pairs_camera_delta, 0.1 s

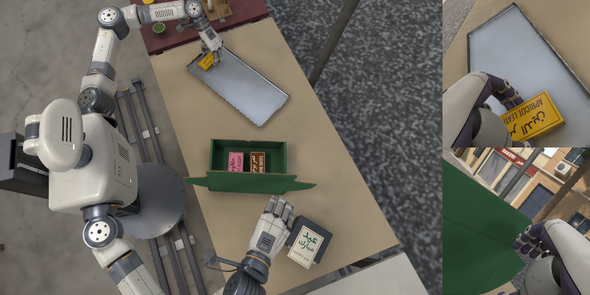R 131 174 722, 30 -20 93, 36 -88 -31, 64, tips 15 7 124, 21 86 126, 4 87 125, -12 87 122, -27 89 109. L -48 -397 1202, -5 42 91, -75 -61 25, 47, tips 15 -13 125, 24 -75 125, 7 -75 125, -10 -40 66, -21 -39 59. Base. Camera 1029, -4 -32 -95

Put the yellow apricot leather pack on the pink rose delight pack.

R: grip=+1 thumb thumb_x=+0 thumb_y=+0 thumb_z=+0 index index_x=+0 index_y=+0 index_z=+0 middle middle_x=+0 middle_y=+0 middle_z=+0 ring ring_x=+0 ring_y=+1 ring_z=+0 little little_x=-1 little_y=+0 little_z=+0 | L: grip=-17 thumb thumb_x=+1 thumb_y=-15 thumb_z=-2 index index_x=-1 index_y=+6 index_z=-1 middle middle_x=+0 middle_y=+8 middle_z=-2 ring ring_x=+0 ring_y=+0 ring_z=-3 little little_x=+1 little_y=+0 little_z=-3 | base forward=+0 left=+0 turn_left=+0.0
